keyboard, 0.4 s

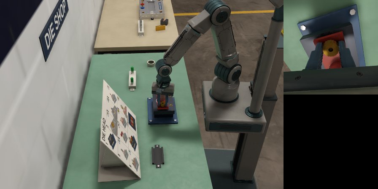R 82 1047 1260, 0 100 0, -98 0 20, 29. Base. Camera 1155, -2 62 79, 100 3 0

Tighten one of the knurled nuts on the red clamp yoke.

> a1 r1 e27 z11
